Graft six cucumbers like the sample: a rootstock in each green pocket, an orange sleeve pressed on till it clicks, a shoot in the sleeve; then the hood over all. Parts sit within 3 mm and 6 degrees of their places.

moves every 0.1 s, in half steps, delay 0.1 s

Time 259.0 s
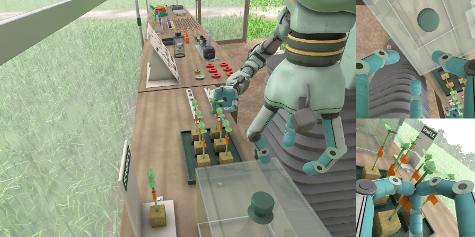C532 R523601426449499414414496551002t500489632i508505633m494504632e592594534 L535561324500600500400500492054t500535647i530482647m469483647e585506275

Rt500499500i502500500m497501500
Rt500497500i504502500m495502500
Rt500497500i505502500m494503500
Rt500497500i504502500m495502500
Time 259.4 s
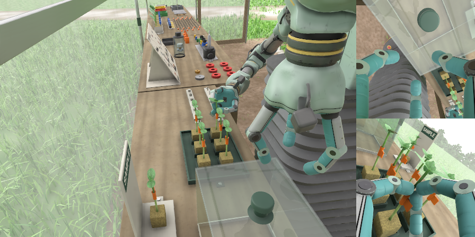C532 R523601426449499414414496551005t500488632i509505633m492505632e592594534 L535561324500600500400500492054t500535647i530482647m469483647e585506275

R502496500
hold
hold
hold
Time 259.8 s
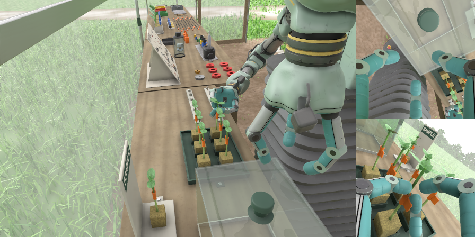C532 R523601426449499414414496551013t500485632i513507633m488507632e592594534 L535561324500600500400500492054t500535647i530482647m469483647e585506275

R504498502
R511498515
R518498528
R521496538502500498500
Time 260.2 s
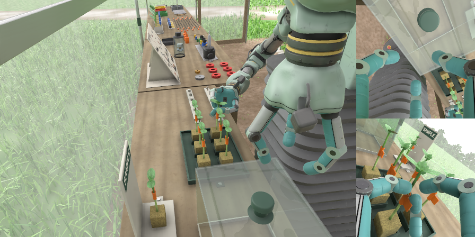C532 R523601426449499414414496551014t500485632i513507633m487507632e593594534 L535561324500600500400500492054t500535647i530482647m469483647e585506275

R519494540502500494500
R513494537507500483500
R505492533510502471500m500499500
R500490526515502463500e486456529
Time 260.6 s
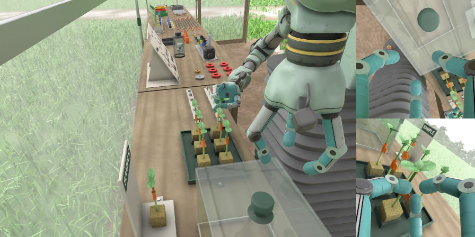C532 R526600432449501414414498551014t500485632i513507633m487508632e596587540 L535560324500600500400500492054t500535647i530482647m469483647e585506275

R496488524517504459500
R494488522517504459500
R492486521517506459500
R488486521517508461500
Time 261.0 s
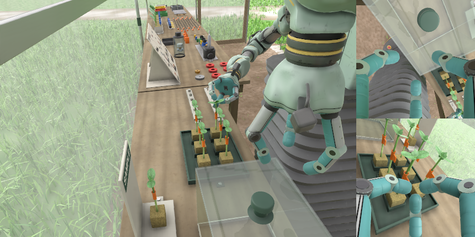C532 R525600438451524416417515553014t500485632i513507633m487507632e594580545 L535561324500600500400500492054t500535647i530482647m469483647e585506275

R486486519517510461500
R484486519517512463500
R483486517517512463500
R480488518519512463500
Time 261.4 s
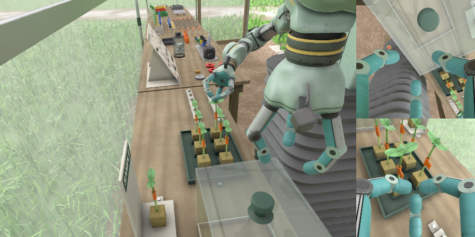C532 R522598442455545423425528560014t500485632i513507633m487507632e587576546 L535560324500600500400500492054t500535647i530482647m469483647e585506275

R483488517519514463500
R485486517519516463500e429480488
R487486515519518465500e425478482
R487484517521518466500
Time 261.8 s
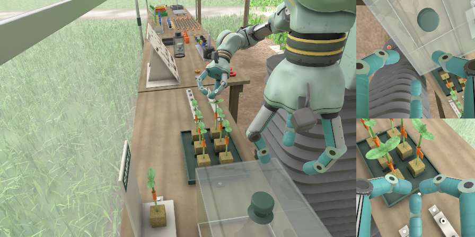C532 R519597445460561432437535569014t500485632i513507633m487507632e575573545 L535561324500600500400500492054t500535647i530482647m469483647e585506275

R485486517523518468500
R485486517523520468500
R485486517523522468500
R487484517523522470500
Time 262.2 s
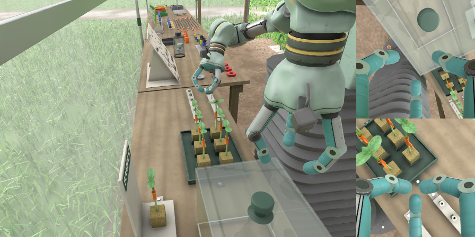C532 R516595448468577445453537580014t500485632i513507633m487507632e562569541 L535560324500600500400500492054t500535647i530482647m469483647e585506275

R489482517522522472500
R489482515524524472500
R491480515524524472500
R491480515526524474500
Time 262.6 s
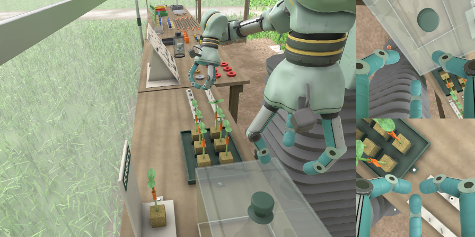C532 R514592452479591463475531592014t500485632i513507633m487507632e549564535 L535561324500600500400500492054t500535647i530482647m469483647e586506275

R493478515526524476500
R495478514528526478500
R497476514528526478500
R499476512528526480500
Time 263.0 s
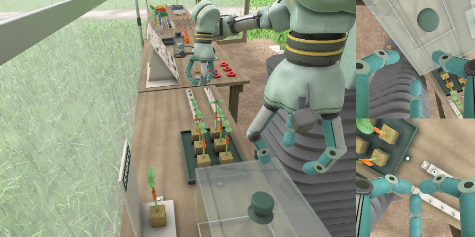C532 R512589455489598482494518598014t500485632i513507633m487507632e538555528 L535561324500600500400500492054t500535647i530482647m469483647e586506275

R499476512528524482500e459442468
R501484508519516488500e472454478
hold
hold
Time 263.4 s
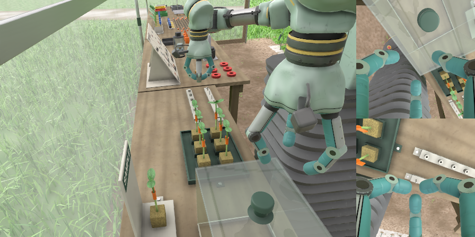C532 R512585457499600499510501600014t500485632i513507633m487507632e531546523 L535560324500600500400500492054t500535647i530482647m469483647e586505275

hold
hold
hold
hold
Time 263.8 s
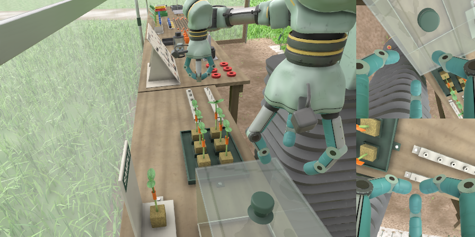C532 R512585458500600500511500599014t500485632i513507633m487507632e530545523 L535561324500600500400500492054t500535647i530482647m469483647e586506275

R500498502
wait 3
Rt500500501
Rt500492507i507504507m493504507
Rt500473516i525514516m475515516
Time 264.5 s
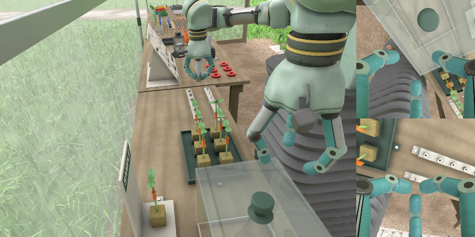C532 R512585458500600500511500599014t500485632i513507633m487507632e530545523 L535561324500600500400500492054t500535647i530482647m469483647e586506275

Rt500450516i544526516m456526516
Rt500445508i546527509m454527509
Rt500459499i537522499m463522499
Rt500478496i521512496m479512496
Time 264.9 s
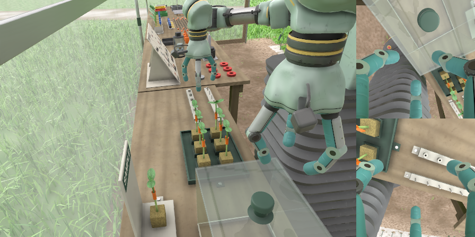C532 R512585458500600500511500599116t500432650i556533651m444533650e530545523 L535561324500600500400500492054t500535647i530482647m469483647e586506275

hold
Rt500496499
Rt500503500i498499499m502499499
Rt500518500i490494500m510494500
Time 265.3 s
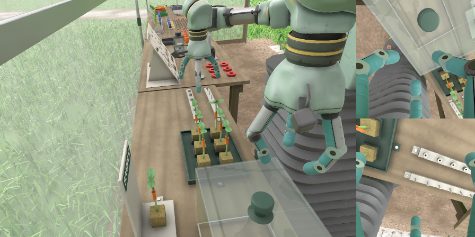C532 R512585458500600500511500599142t500418647i570541647m430541647e530545523 L535561324500600500400500492054t500535647i530482647m469483647e586506275

Rt500515500m510494500
Ri491495500m510494500
Rt500504499i491495499m510494499
Ri491495500m510494500
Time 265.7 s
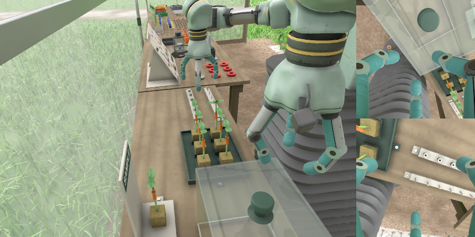C532 R512585458500600500511500599121t500434647i560535647m440535647e530545523 L535561324500600500400500492054t500535647i530482647m469483647e586506275

Rt500504500i491495500m510494500
Rt500505500i490494500m511494500
Rt500507500i490494500m511494500
Rt500508500i490494500m511494500
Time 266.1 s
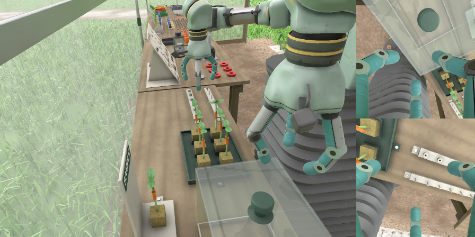C532 R512585458500600500511500599098t500439647i548528647m454527646e530545523 L535561324500600500400500492054t500535647i530482647m469483647e586506275

Rt500509500i490494500m510494500
Rt500509500i490494500m510494500
Rt500508500i491495500m504497500
Rt500510500i495497500m504498500
